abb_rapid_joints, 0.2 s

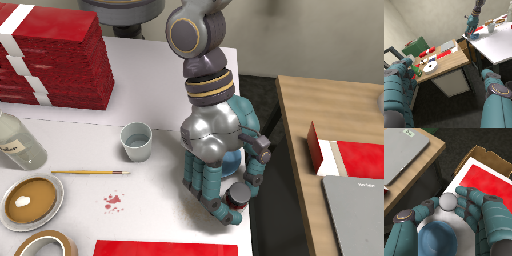R joints 32 54 -38 112 159 35 -58, 427 -799 58, 34 -46 -82, -81 -59 -1, 49, tips 0 -39 232, 37 34 234, 0 38 235, -37 34 234. L joints 24 66 11 80 46 63 -75, 744 2 265, 1 -96 -28, -91 11 -41, 202, tips 0 120 232, 37 -117 234, 0 -117 234, -37 -117 234. Torso joints 219. Camera 306 -992 573, 2 58 -82, 100 6 7
T_ROB_R: MoveAbsJ [31.6,54.4,-37.9,112.4,158.8,35.2,-57.6], vmax, fine, tool0;
T_ROB_R: g_MoveTo 49.2;
T_ROB_R: Set_thumb [0.0,-39.0,232.2];
T_ROB_R: Set_index [36.8,33.6,233.8];
T_ROB_R: Set_middle [0.0,38.4,235.5];
T_ROB_R: Set_ring [-36.8,33.8,233.8];
T_ROB_L: MoveAbsJ [23.9,66.3,11.1,79.9,46.3,63.5,-75.1], vmax, fine, tool0;
T_ROB_L: g_MoveTo 201.7;
T_ROB_L: Set_thumb [0.0,119.6,231.8];
T_ROB_L: Set_index [36.8,-116.9,234.5];
T_ROB_L: Set_middle [0.0,-116.9,234.5];
T_ROB_L: Set_ring [-36.8,-116.9,234.5];
Set_torso [219.1];

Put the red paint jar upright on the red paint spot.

T_ROB_R: MoveAbsJ [31.7,54.5,-37.9,112.4,158.7,35.2,-57.6], vmax, fine, tool0;
T_ROB_R: g_MoveTo 32.4;
T_ROB_R: Set_thumb [0.0,-24.0,227.2];
T_ROB_R: Set_index [36.9,30.4,232.3];
T_ROB_R: Set_middle [0.0,28.4,232.5];
T_ROB_R: Set_ring [-36.9,30.7,232.3];
